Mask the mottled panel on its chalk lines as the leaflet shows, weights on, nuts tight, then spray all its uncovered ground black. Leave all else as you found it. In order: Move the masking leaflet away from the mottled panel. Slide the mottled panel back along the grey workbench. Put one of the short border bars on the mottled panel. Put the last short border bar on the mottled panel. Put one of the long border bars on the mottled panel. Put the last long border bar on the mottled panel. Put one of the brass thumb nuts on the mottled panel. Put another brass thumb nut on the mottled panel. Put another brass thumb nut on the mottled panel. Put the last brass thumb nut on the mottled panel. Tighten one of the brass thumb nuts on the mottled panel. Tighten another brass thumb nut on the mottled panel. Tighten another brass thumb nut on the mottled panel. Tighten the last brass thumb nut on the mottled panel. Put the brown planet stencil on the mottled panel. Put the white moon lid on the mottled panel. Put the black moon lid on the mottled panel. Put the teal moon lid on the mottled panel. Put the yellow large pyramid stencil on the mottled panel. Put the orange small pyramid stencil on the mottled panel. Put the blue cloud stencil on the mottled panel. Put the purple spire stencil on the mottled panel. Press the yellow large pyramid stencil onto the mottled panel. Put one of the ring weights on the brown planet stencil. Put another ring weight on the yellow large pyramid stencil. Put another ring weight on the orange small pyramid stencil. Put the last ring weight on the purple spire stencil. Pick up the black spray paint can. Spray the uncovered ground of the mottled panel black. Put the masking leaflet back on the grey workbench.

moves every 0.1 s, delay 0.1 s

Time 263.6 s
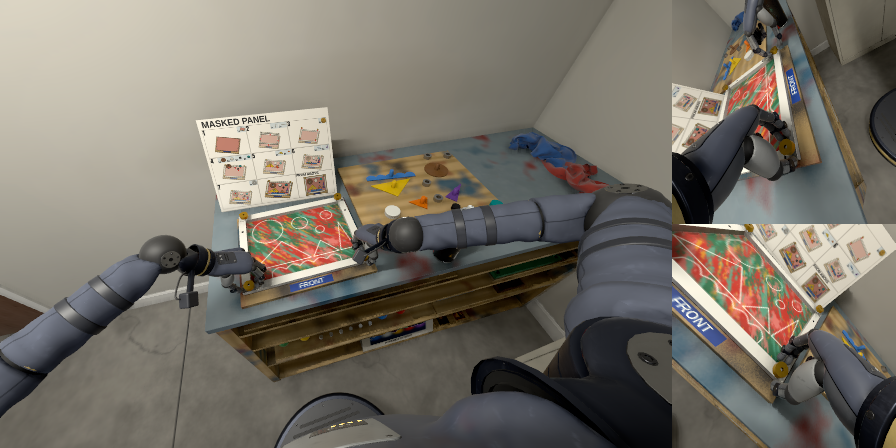C549 R517643347501600499442501582034t515522624i524571625m506571625r490541565l478539559e605564313 L441643324499600499418499442034t515477624i524429625m506429625r490461564l479460557e377593246 E483549

R500499501499467501500r500500501 L500500501500467500500r500499501
R500499501500473501500e491472511 L500500501501472500500l500500501
R500499502500478501500 L500500499500478500500
R500499502500480500500e491485509 L500500499500480500500l501501501
R500500501500481500500e498501502 L500500500500480500500
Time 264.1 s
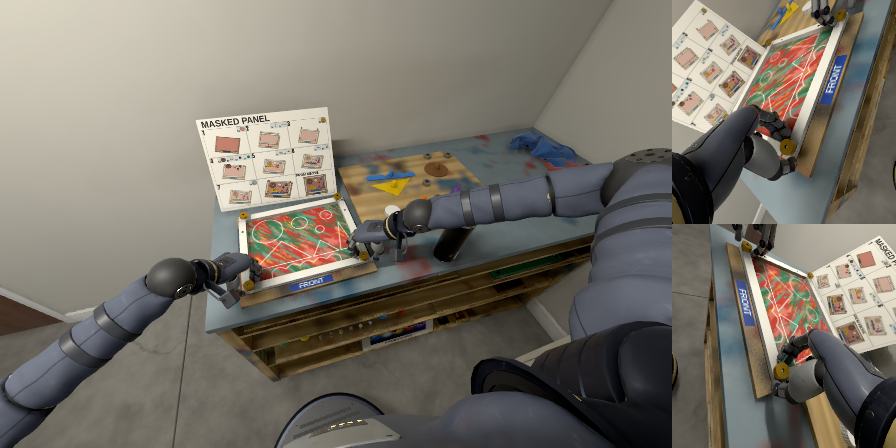C549 R517643347500600500407500537034t515522624i524571625m506571625r490540566l479539559e603551317 L441643324500600500462500407034t515478624i524428625m506429625r490460566l478460559e380601240 E483549

R500501500500480500500t500504500i500496500m500496500e501512499 L501500500500480501500t500495500i500504500m500505500
R501500500500478500500 L501500500500479501500
R500500499500479500500t500504500i500496500m500496500 L501500500500480500500m500505500
R499499499500486500500t500504500i500496500m500496500 L500501500500487500500t500496500i500504500m500505500
R499499499500494500500i500496500m500496500
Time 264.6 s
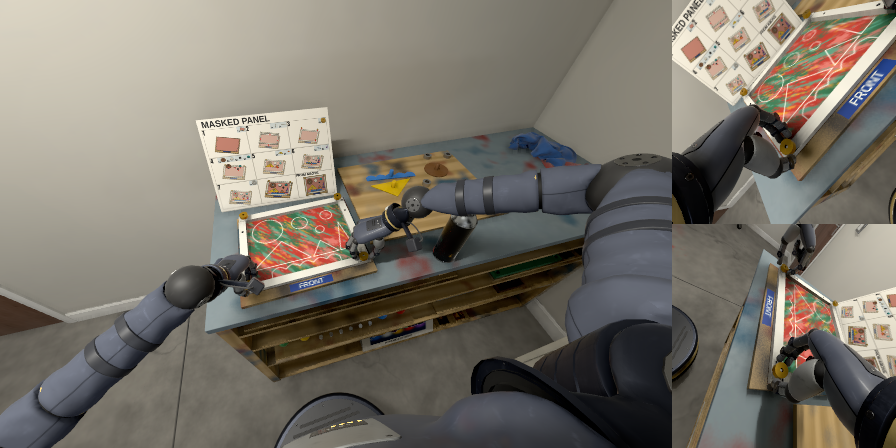C549 R517643348501600500400501500026t515526624i524567625m506567625r490540566l479539559e601556317 L441643324501600500500500400025t515473624i524432625m506433626r490460566l479461560e387608240 E483549

R500499500500499500500t500503500 Lt500499500i500504500m500500499
R500500500500503500500t500507498i500498499m500498499r500500499 L500500499499503500500t500495499i499501500m500503499
R500501500500512500500t501518495i499493498m499493497r500500497l500500498 L500500499499512500500t501486496i499505499m500508497r500500497l500500498
R500500500500520500500t503526490i498489496m499489495 L500500500500520500500t502482494i498507497m500511496
R500499500500523500500t502519493i498491497m499491496r500500497l501500497 L500500500501523500500t501485495m500509496r500500497l501500497
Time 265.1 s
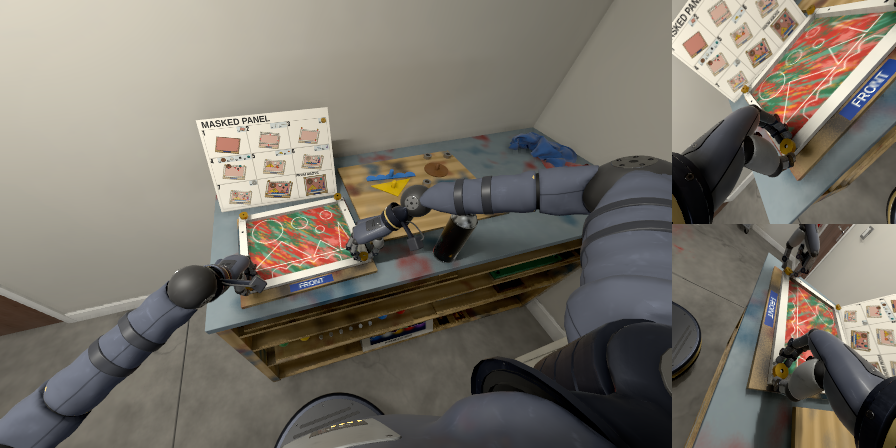C549 R517643347501600500400501503019t515530624i524563625m506565625r490540565l479539559e602556317 L441643324500600499497499400020t515470624i524435625m506436625r490460566l479461559e386607240 E483549

R500500500500523500500t502515496i499492498m500491497r500500497e505495496 L500499500500523500500i499507498m500509497r500500497l501499497
R499499500500522500500t501513496r500500497l501501498e508510492 L501499500500522500500t500487496r500500497
R500499500500523500500i499493498m500492497r500500497l500500498 L501499500500522500500t500486496i499508498r500500497l500500498
R501500500500526500500t502513497i499495499m500493498r500500497l500500498e508521490 L501499499500526499500m500508497r500500497l500500498
R501500500500530500500t502511497i499496499m500494498l500500498 L501499499500530499500t499486496i499506498m500507497l500500498
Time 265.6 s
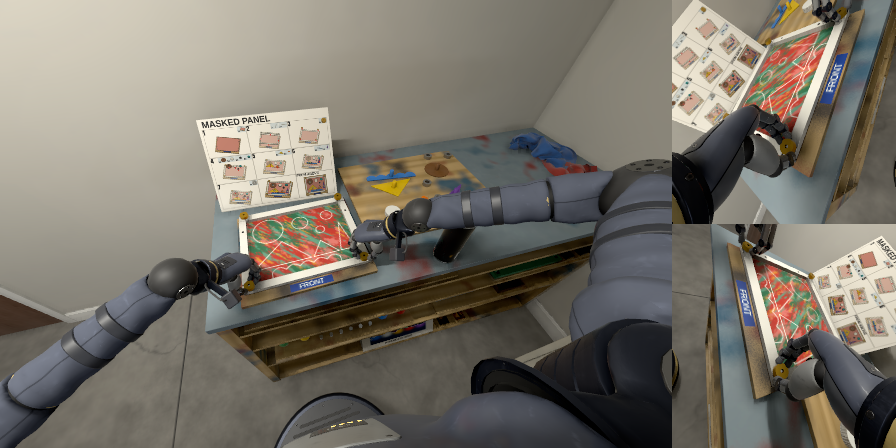C549 R517644347501600499410501544018t514530624i524562625m506564625r490540561l479540555e605557314 L441644324499600500455499410019t516470624i523436625m506437625r490460561l479460555e380600240 E483549

R501500500501533500500t502512497m500493498r500501497l500501498 L500500499500532500500t500487497i500505499r500499497l500499498
R501500500501538500500i499494498l500501498 L500500499500537500500t500488497l500499498
R501500501500544500500t502513496m499492497 L501500499500544500500t499489497m500507498
R501500501500548500500t502511497r499501499l500501499e476520515 L501500499499547500500t500488496m500507497r499499499l500499499
R501500500500549500500 L501500499499548500500m500508497l500499499
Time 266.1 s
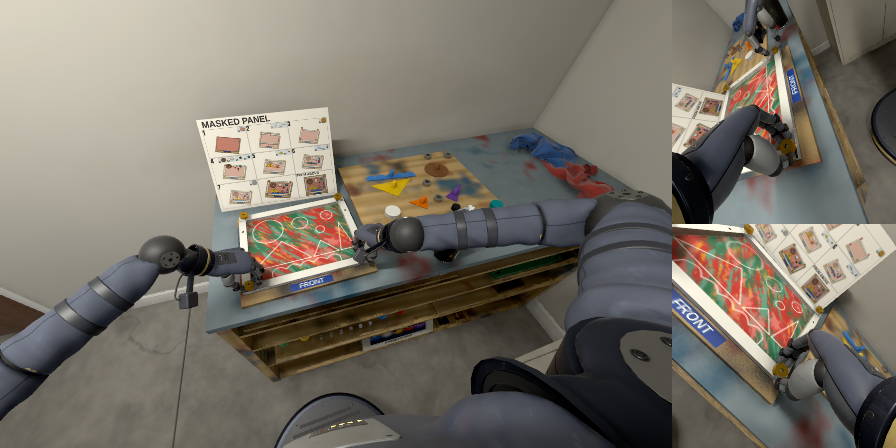C549 R517643347500600499457501590018t515531624i524563625m506565625r491541557l479540552e604569313 L441643324499600500409499458019t515470624i524435625m506437625r491459557l479459552e378593249 E483549

R501500500500548499500 L501500499500549499500t500487496i499506498r499499499
R502500500500548499500t500507498i499497499m500495498r500501499l500501499e461521517 L501499499500549500500t500491498i499503499m500506498r500499499
R502499500500549499500m500496498 L501499499500548500500r500498499
R502499499500548499500r500501499 L501499499500547500500t500488497i499504499
R501500498500540499500t502509498e469515507 L501499499500540500500t499486496m500506498
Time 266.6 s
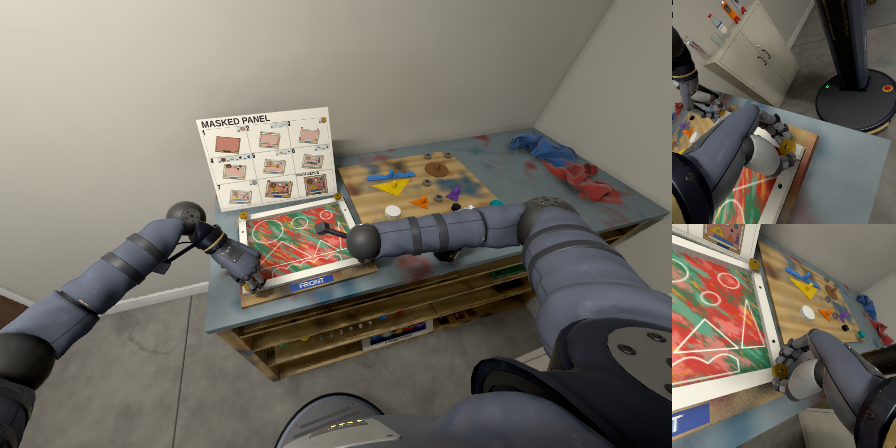C549 R517643348499600500546501589019t514529624i524563625m506564625r490542556l478542551e586580321 L441643324500600500411500546019t515471624i524436625m506437625r490458556l478458551e389590268 E483549

R501500499500529499500t504510498i499496499m500496499e477502508 L501499499500530501500t498485496
R501499498500517499500t505511498i499495499m500495499 L500499498500518501500t497486496
Rt505513496i498493498m500495498 Lt496487496m501505498
Lt495488496m501504498
Rt504510497i498493498m500498499
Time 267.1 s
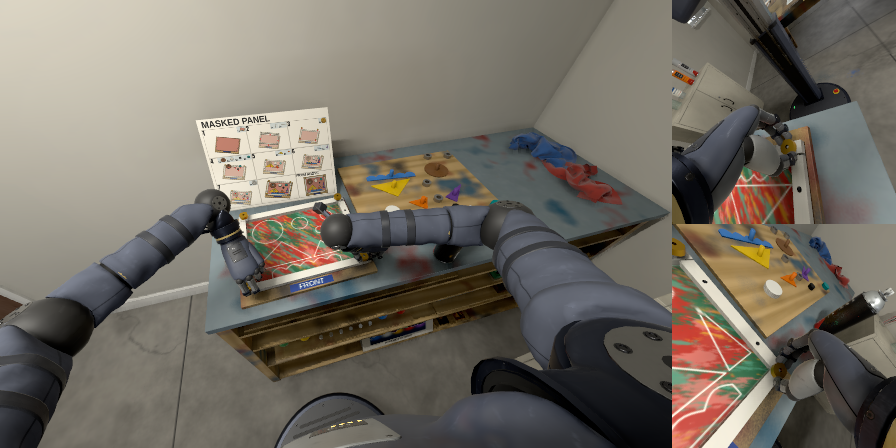C549 R517643347500600500581500558018t514530624i524564625m506562624r490543555l478542551e575584324 L441643324500600500442500581018t518470624i523436625m505439625r490457556l478458551e397588277 E483549

Rt505511497 Lt494489496i500503499
Rt505513496i499492497m500497499
L500499499500500500500t494489497
hold
hold
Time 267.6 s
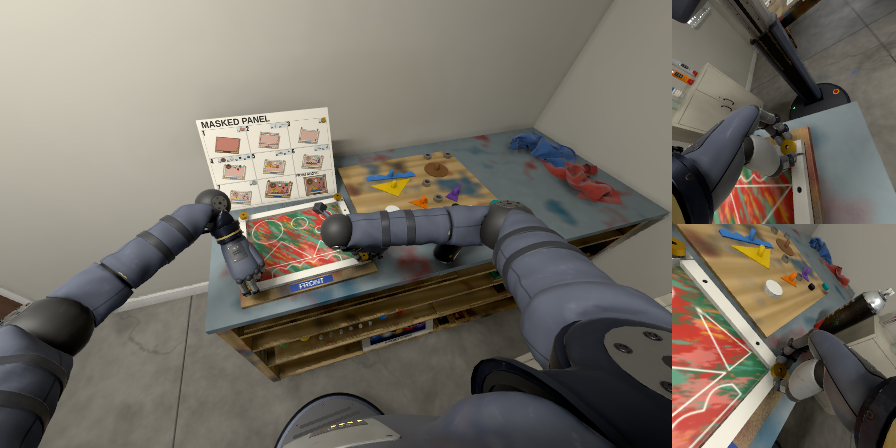C549 R517643347500600500581500559018t514530624i524564625m506562624r490543555l478542551e575584324 L441644324500600499442501581019t517471624i524437625m505438625r490457556l478458551e397588277 E483549

R500499500
Rt503508498i499495499m500498499 Lt497492498i500501500m500502499
Rt501502500i500499500m500499500 L500500498501499501500t499498500m500501500
Rt500499500i500501500m500501500 Lt500501500i500499500m500499500
Rt500498500i500502500m500503500 Lt500502500i500497500m500497500
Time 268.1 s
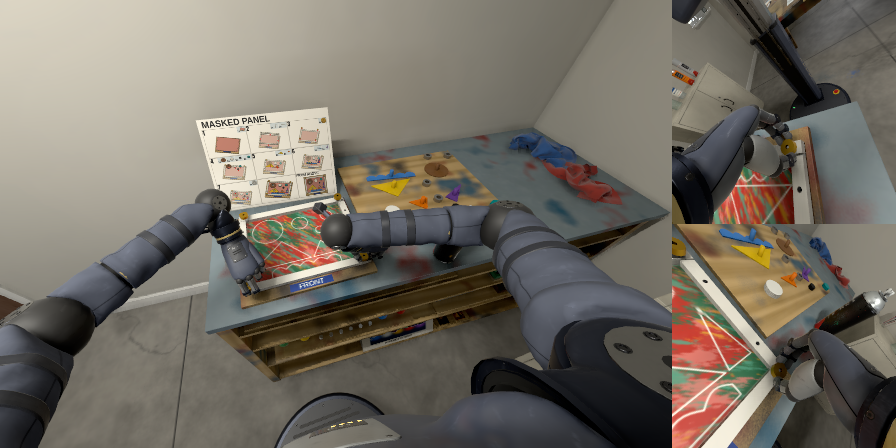C549 R517643347500600500581500559019t514529624i524564625m506562624r490543555l478542551e575584324 L441643324500600500441500581020t516472624i524436625m505438625r490457556l478458551e397588277 E483549

R500500500500497500500t501497500i500504500m500504500 L499500500500498500500t500503500i500495500m500496500
R500500500500489500500t501495500i500505500m500506500r500500501l500500501 L500500500500489500500t500504499i500494500m500493500r500501501l500500501
R500500500500478500500m500505501r500499504l500498504 L500500500500477500500m501493500r500502504l500501504
R500500499500466500500m500504501r500497505l501497504 L500500500501466500500t499502500r500501503l500501503
R500500499500458500500t501498500r500498506l500499503e532480494 L500500499501458500500i500499501r500502506l501502505
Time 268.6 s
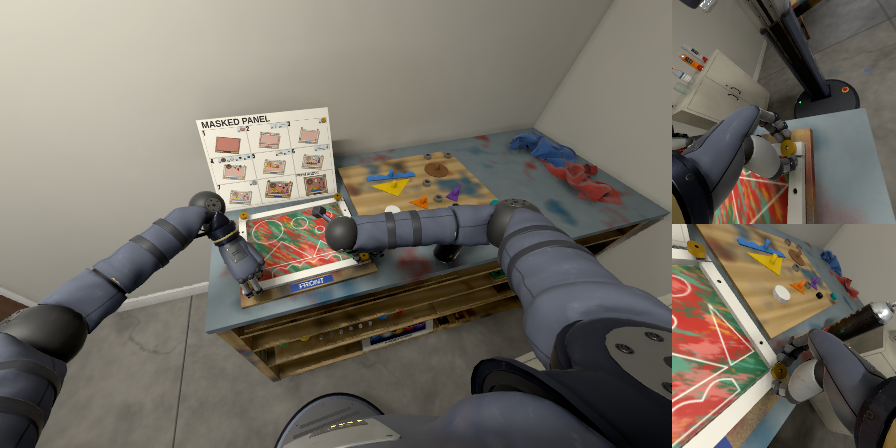C549 R517643348500600500569500572030t514524624i524570625m506569624r490542557l478542552e579582323 L441644324500600499428500569032t516477624i524430625m505431625r490458557l478459552e394589274 E483549

R500499499500455500500i500501500l501498503 L499500499500454500500r500501504l500500503
R500499499500454500500m500501500l501498503 L499500500500454500500r500500504l500500503e476505464
R500500499500454501500r500500502l501499503 L500500500500454500500r500500502l500500502
R501500500499454501500r500500502 L501500500501454500500r500500502
R501500500499454500500r500500502e528479484 L501499500501454500500r500500502
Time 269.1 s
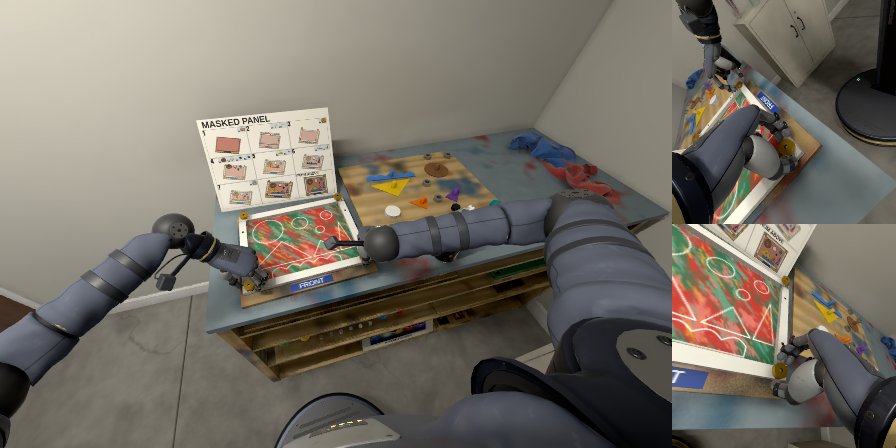C549 R517643348501600500493500600034t515522624i524571625m506571625r490540563l479538557e597572318 L441644324499600499400499493034t515478624i524429626m506429625r490459564l478460558e382593256 E483549

R500499500500455501500r500500502l500500501 L500499500501455499500i500499500r500500502l501500501
R500500500500458501500l500500501e514477493 L500500500501458499500
R500500500500461501500t500501500i500498500m500498500 L500500499501461500500t500497500i500504500m500503500l501501501
R500499501500467501500t500509500i500490500m500495500e498473506 L500500500500466500500t500495500i500506500m500505500
R501499501499474501500i500493500e494477508 L500500501500473500500t500495500i500506500m500505500
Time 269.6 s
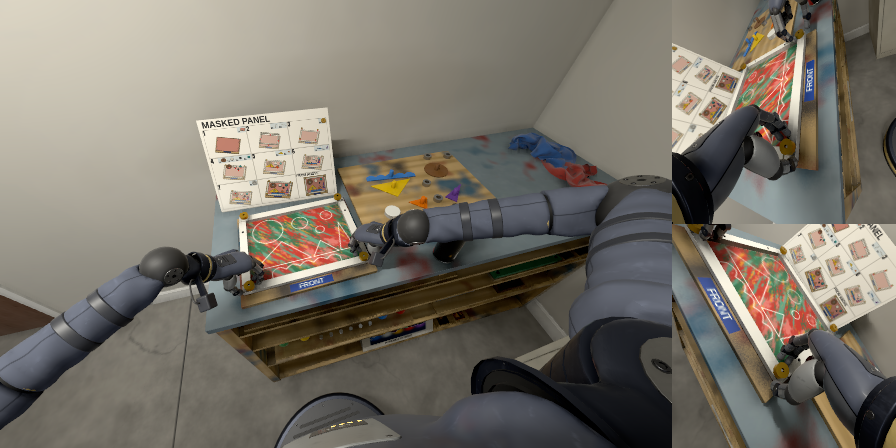C549 R517644347501600500422501563033t515522624i524571625m506571625r490540566l479539559e606560313 L441644324500600499437499423033t515477624i524429626m506429625r490459566l479460559e377596242 E483549

R500499502500484501500t500503500m500495500 L500500500500484500500t500495500i500506500m500505500
R500500501500493500500t500503500m500495500e499499501 L500500500500493500500t500495500m500505500
Rt500501500i499499500m500499500 Lt500498499i499503499m500501499
R500500500500502500500t500511497i499494499m500496498r500500498l500501499 L500500499500502501500t501486496i498507497m500506497r500500498l500500499
R500500499500511500500t501517494i498491497m500493496r500500497l501500497e506514493 L500500499500512500500t502477491i498512495m499510495r500500497l500500497
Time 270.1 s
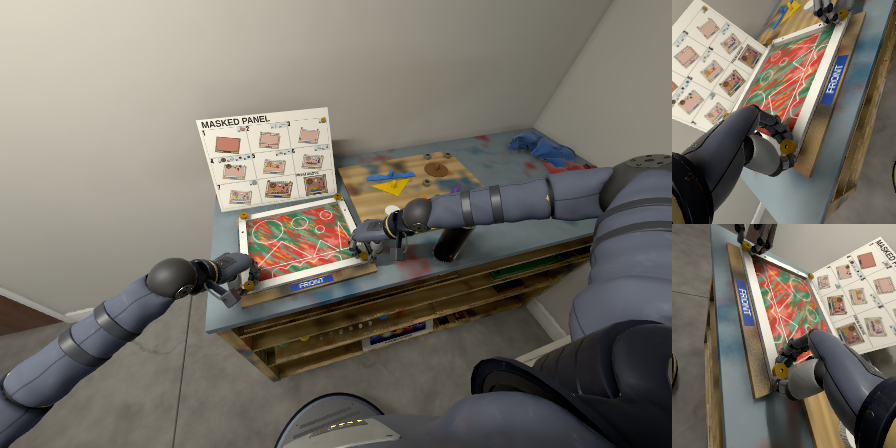C549 R517643347501600500408501540021t516529624i524564625m506565626r490540566l479539559e604555315 L441643324500600500460500408021t515472625i524436626m506435626r490459566l479461560e379599241 E483549

R500501499499523500500t501519493i499490497m500491496l501501497e511527487 L500500500500524500500t502476491i498513495m499512495l501500497
R500500500500530500500t502519494r500500497e508532487 L500499500500530500500t502475490i498515495m500512495r500500497
R501500501501536500500t504521493i498490497m499489496r500500497l501501498 L501499500500535500500t500474490r500500497l501499497
R501500502501542500500t506524491i498490496m499487494l500500498 L501500499500542500500t498475491m500510496
R501499502501534500500t507523492m499487495r500500497l500500498 L502499499500534499500t497477492r500500497l500500498
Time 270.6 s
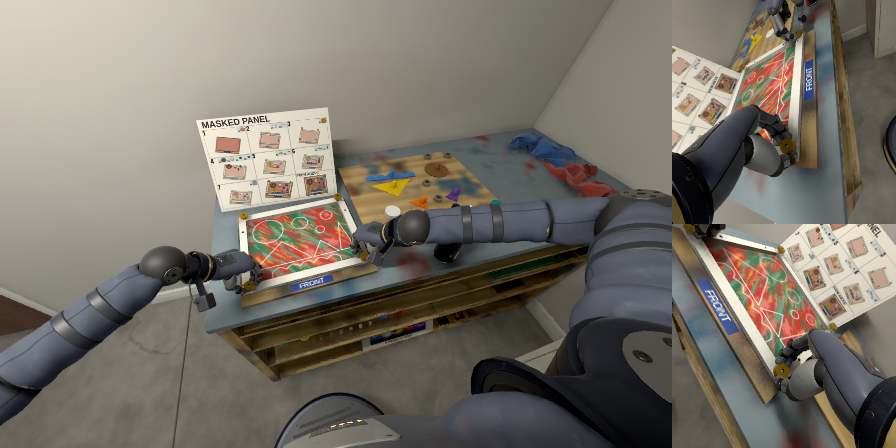C549 R517644347501600499434501575017t512531623i524561625m507566625r490540562l479540556e607567311 L441644324499600500425499434017t519469623i524435625m506438624r490460562l479461556e377593245 E483549

R502499502501517500500t508522492i498491497l500500498 L502499499500516499500t495480493m500508497r500500497l500500498
R502499501t510522492i498493498r500501497l500501498 Lt493482493i498515495m501507497l500500498
Rt510521492i498494498m499488495l500501498 Lt492484494i498514496m501505498r500499498l500499498
R502499501500500500500t510519494i498494498 Lt491486495i498513496m501504498r500499498
Rt510518494m499489496r500501499l500501499 Ll500499499
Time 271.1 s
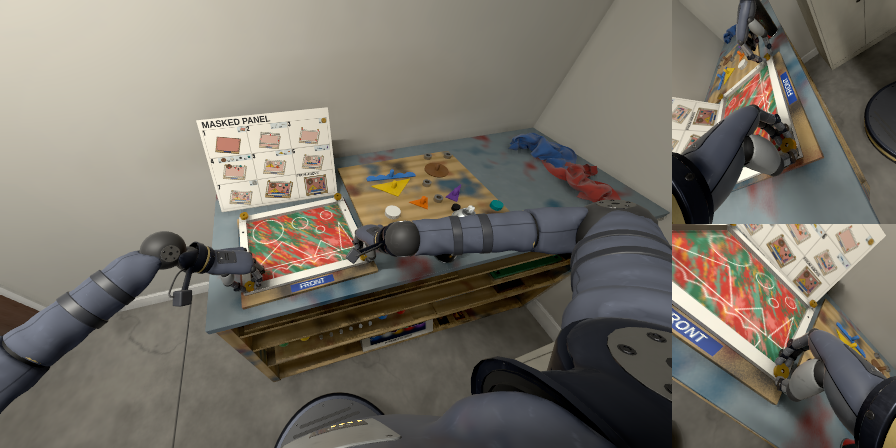C549 R517643347500600500460500592017t511532623i524560625m507566625r490541558l479541552e604572312 L441644324500600500409500459016t520468623i525436625m505439624r490459558l479460552e378592249 E483549

R501500500 Lr499499499l500499499
Rr499501499l500501499
hold
Lt493485495i497512496r500498499l500499500
Rt506512497i499496499m499492498 Lt495490497i498508498m501503499r500499499
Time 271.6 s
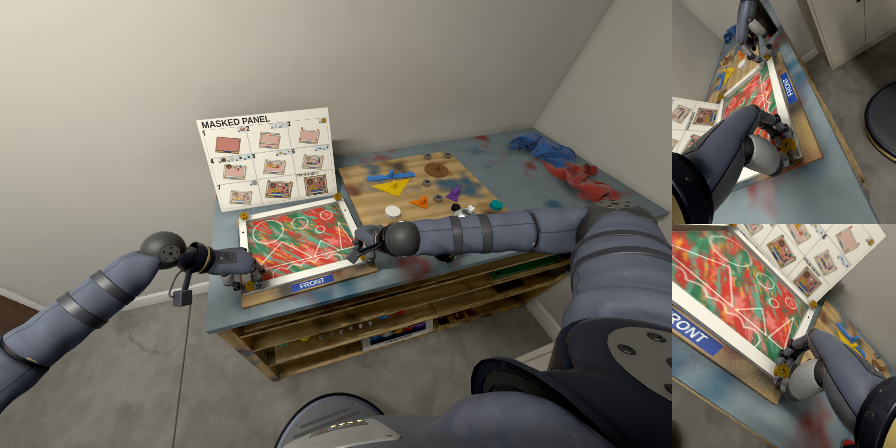C549 R517643347500600500460500591017t513531623i523561625m507566625r490542556l478542551e604572312 L441644324500600500409500459017t518468624i525436625m505438624r490458557l478459551e378592249 E483549

R502499500t501503500i500499500m500498500 L501499499500500500500t499498500i500502500m500501500r500501500l500501500
R503499501499499500500t500499500i500501500m500501500 Lt501501500i501499500m500499500l500501500
R503500501499500500500t500498500i500502500m500502500 Lt500502500i500498500m500497500
Rt500497499i500503499m500503499 Lt500503500i500497500m500496500
Rt500495500i500506500m500505500r500500501l500499501 Lt499505500i500495500m500494500r500500501l501500501
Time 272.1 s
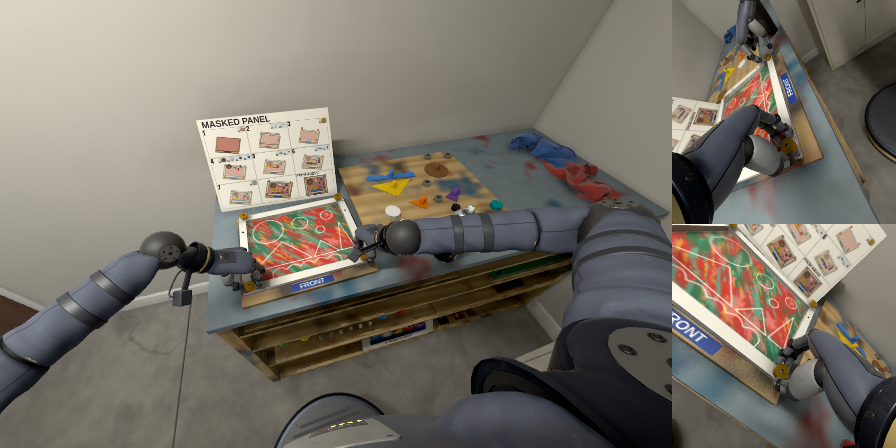C549 R517643347500600500459500591022t513529624i524563625m507568626r490542556l478542551e605572311 L441644324500600500409500459021t518471624i525434626m505437625r490459556l478459551e378592249 E483549

R501500500500499499500t502503501i500501501m500495500r500498510l501497509 L501500499t497499500i499503499m502499500r500501510l501502509
R500500500500498500500t502503501i500502501m500495500 L500500500500499500500t499487497i498509498m501506499r500501508l501502507
Rt501505500i500501500 Lt501475492i497515496m501512496r500500503l501500503
R500500499500500500500i499498499 Lt499502501i500500501m500498501r500500502l500500502
Rt501511497i499493499m499495498r500501498l500500499 Lt500491498i499503499m500504499r500500501l500500501
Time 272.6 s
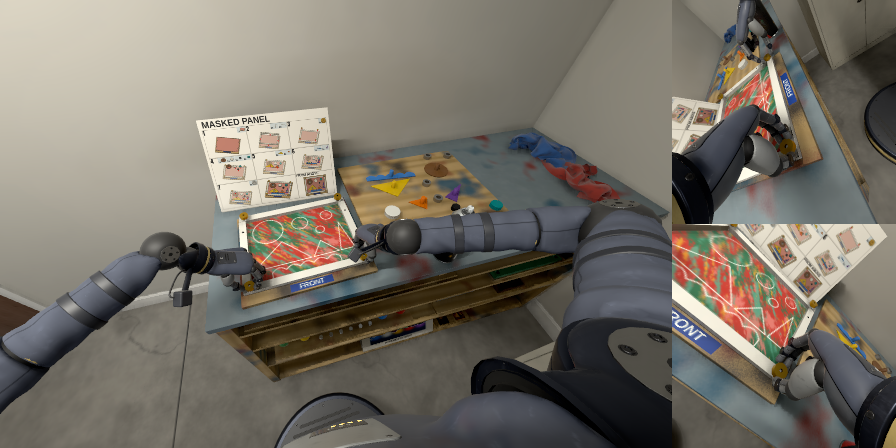C549 R517643348500600500458500591023t515529625i524567626m507566626r490540566l479539559e605571311 L441644324500600500409500459019t516469624i524437625m506435625r490460564l479461558e378592249 E483549

Rt502514496i499491498m499492497r500500497l501500497 Lt501479493i499510497m500509497r500499499l500500499
R500500500500505500500t502516495i499491498m500491496 L500500500500505500500t503471488i498514495m500514494r500500497
R500500500500523500500t502518494i499490497m500491496r500500497l501501497 L500500500500523501500t502474489i498512496m500512495r500500497l501499497
R499500500500541500500t502518494r500500497 L500500500500541501500t501475490i498513496m499513495r500500497l501499498
R500500500500548500500t504520493i498489497m499490496l500500498e465523517 L500500500500548500500t499476491m499512495r500500497l501499498
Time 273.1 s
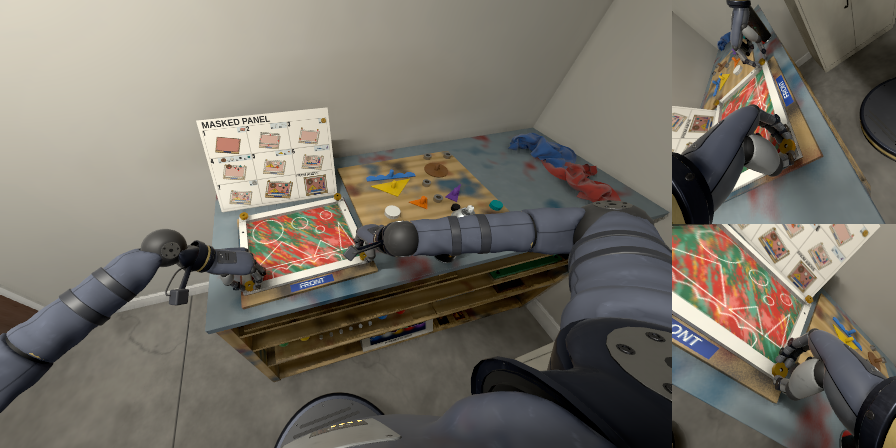C549 R518643348500600500473500596018t513532624i524565625m506565625r490540563l479539557e602574313 L441644324499600500404499473017t518468624i524437625m506436624r490460562l479460556e379592252 E483549

R500500500500543500500t508522492m499489496r500500497l500500498 L501499500499543499500t496478492m500510496l500500498
R500499499500524499500t511523492i497490497l500500498 L500499499499524500500t492479493i498513496m501508497r500499497l500500498
R500499499500508499500t513521493r500501497l500501498 L500499498500508500500t490482494m501506498l500500498
Rt514519494m500491497l500501498 Lt487484494i499512496m501505498r500499498l500499498
Rt515517495i497491497m501493497r500501498 Lt486486495i499510497m501505498r500499498l500499498
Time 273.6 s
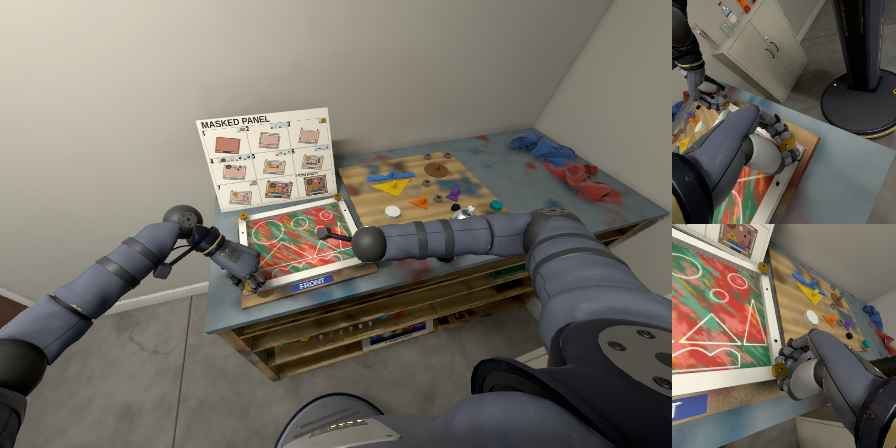C549 R517644347500600500529500596015t507533623i525563625m505564624r490540559l479540553e590582317 L441644324500600500404500529015t524467624i523436625m505438624r490459558l479460553e386591264 E483549

Rt515515495i497491497r500501498l500501498 Lt487487496i499507498m501505498
Rt515514496i497492497m500494498 Lt488488496i499505499r500499499
Rt514513496r500501499l500501499 L500500501m501505498r499499499
Rm500495498r500502499 Lt489489496
Rt513515495i498490497m500494498 Lt489490496i499504498
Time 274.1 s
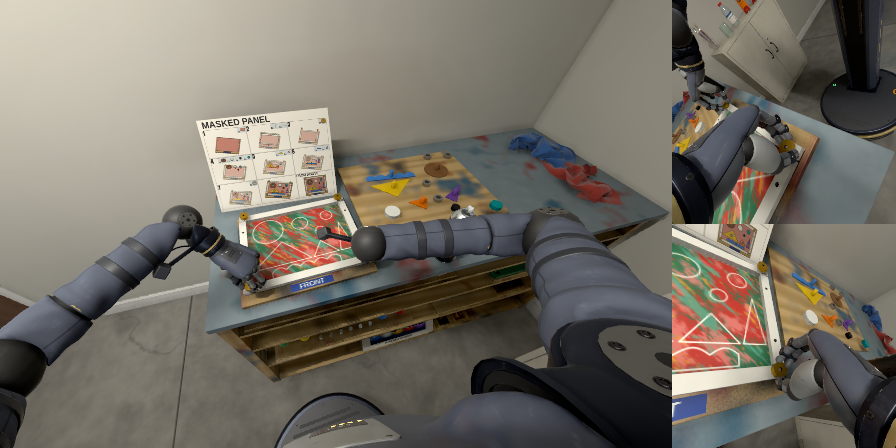C549 R518644347500600500529500596017t510532623i524565625m506564625r490542556l478541551e590582318 L441644324500600500404500529016t522468624i524437625m506436625r490458556l478459551e386591264 E483549

Rt505517495i498489497m500492497 L500500501m501505498
Rt504520493i498487496m500490496
Lt488486495i499507498m501507497
Lt487482493i499509498m500509496
Rt502511497i498493498m500495498 L500500501t494490497i499505499m500505498
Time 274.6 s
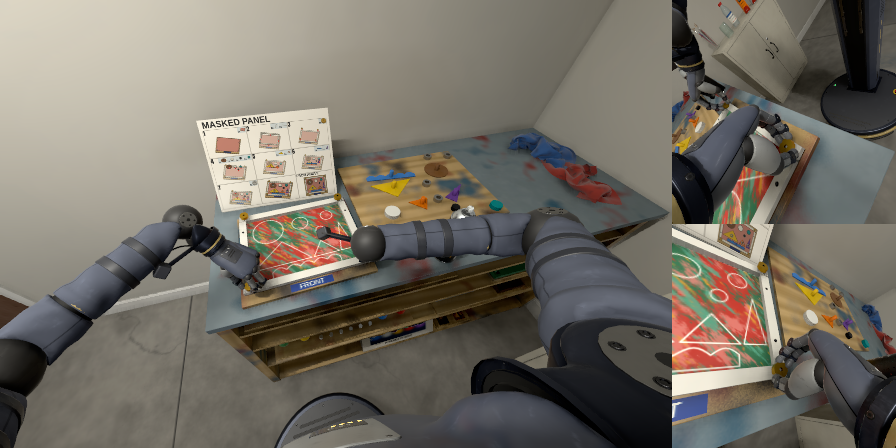C549 R517644347500600500529500596017t517532624i525564625m505564625r490543556l478542551e590582318 L441644324500600500404500529016t522468624i524437625m506436625r489457556l478458551e386591264 E483549

R500500500500500500500t500501500i500499500m500499500 L500500501500500500500t499499500i499500500m500501500
Rt500499500i500502500m500501500 Lt500502500i500498500m500498500
Rt501498500i500503500m500503500 Lt499503500i500497500m500497500
R500494500t501497500i500504500m500504500 L500494501t498504500i500496500m500496500
R500483501t500493500i499505500m500506500r500499502l500499501 L500483500t497507500i500494500m501495500r500501502l500501501
